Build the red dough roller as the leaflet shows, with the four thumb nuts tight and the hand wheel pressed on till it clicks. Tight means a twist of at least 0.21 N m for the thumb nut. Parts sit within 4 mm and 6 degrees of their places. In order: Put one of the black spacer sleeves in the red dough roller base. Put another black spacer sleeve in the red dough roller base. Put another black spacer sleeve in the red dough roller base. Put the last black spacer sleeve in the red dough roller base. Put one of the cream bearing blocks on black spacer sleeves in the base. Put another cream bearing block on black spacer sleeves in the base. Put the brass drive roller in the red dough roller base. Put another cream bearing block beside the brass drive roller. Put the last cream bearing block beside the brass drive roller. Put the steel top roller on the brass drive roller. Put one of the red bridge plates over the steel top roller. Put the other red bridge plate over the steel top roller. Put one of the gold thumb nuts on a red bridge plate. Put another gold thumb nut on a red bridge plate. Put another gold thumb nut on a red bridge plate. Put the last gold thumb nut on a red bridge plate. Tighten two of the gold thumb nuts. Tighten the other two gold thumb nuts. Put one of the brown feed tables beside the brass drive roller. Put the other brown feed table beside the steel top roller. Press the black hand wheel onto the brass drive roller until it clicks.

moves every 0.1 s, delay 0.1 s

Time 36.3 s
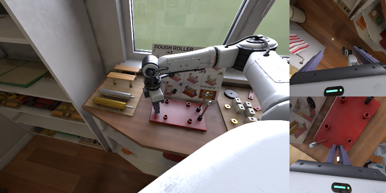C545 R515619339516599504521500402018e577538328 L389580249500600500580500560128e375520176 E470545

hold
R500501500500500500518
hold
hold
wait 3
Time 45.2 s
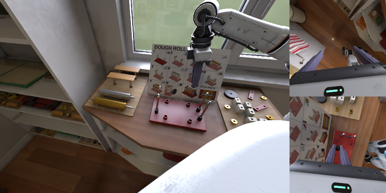C545 R554582349517598497483500401018e606535311 L389580249500600500580500560128e375520176 E470545

R449489503500502500500e462482524
R449490503500502501500e462475519
R451495503e463472514
R454501504501501501500e464478511
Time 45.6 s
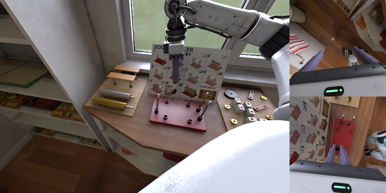C545 R529578351517598496480499402018e584524323 L389580249500600500580500560128e375520176 E470545

R464508503
R478515502
R490515501
R497508500
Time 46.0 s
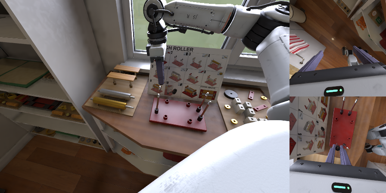C545 R518583352517598496479500402018e575522326 L389580249500600500580500560128e375520176 E470545

hold
R500500500
hold
R500502501
R500504501
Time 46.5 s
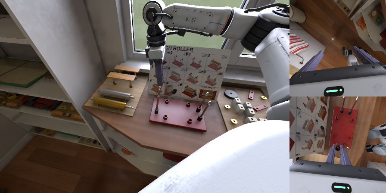C545 R518583352517599496479500402018e576522326 L389580249500600500580500560128e375520176 E470545

R500507501
R500509501
R501514500
R500522500500500501500
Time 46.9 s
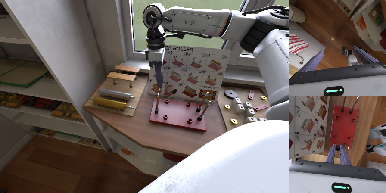C545 R517586353517599496479500402018e576524327 L389580249500600500580500560128e375520176 E470545

R500530500
R500534500
R500536500
R500536500e498510502
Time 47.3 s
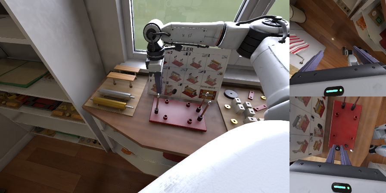C545 R518598353516599496479500402018e576528327 L389580249500600500580500560128e375520176 E470545

R500535500
R500533500
R500529500
R500521500
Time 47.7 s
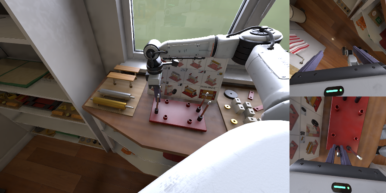C545 R518615352516599496479499402018e575535328 L389580249500600500580500560128e375520176 E470545

R500513500
hold
hold
hold
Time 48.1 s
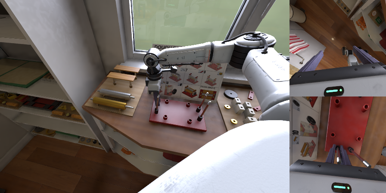C545 R517620353516599497479500402018e575536328 L389580249500600500580500560128e375520176 E470545

R500501500500500500510
R500501500500500500509
hold
hold
R501491500
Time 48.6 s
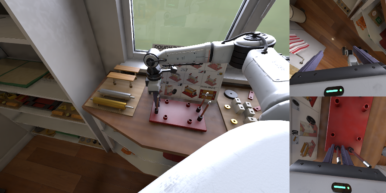C545 R517620352516599497479500402028e575536328 L389580249500600500580500560128e375520176 E470545

R500476500
R500461500
R500453500
R504452500
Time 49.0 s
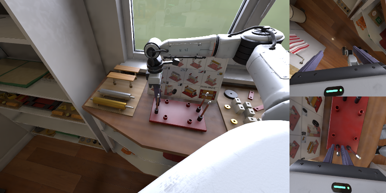C545 R518608352516599497479500402027e576533328 L389580249500600500580500560128e375520176 E470545

R512455500
R526465499500500500500
R540479498500500501500e536496484
R548490498500500503500e544501478
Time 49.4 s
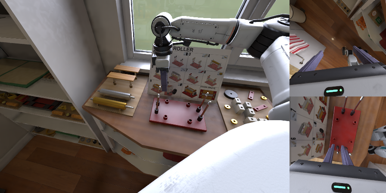C545 R528590352515599497480500402027e587527323 L389580249500600500580500560128e375520176 E470545

R551494498500500504500
R551495498500501504500
R550496498501501503500
R550497498501500503500
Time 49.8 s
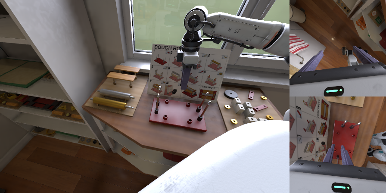C545 R548588351508600498479500402027e602530313 L389580249500600500580500560128e375520176 E470545

R551496498501500504500
R551496498500500504500
R551497498500501504500
R550497498501501504500
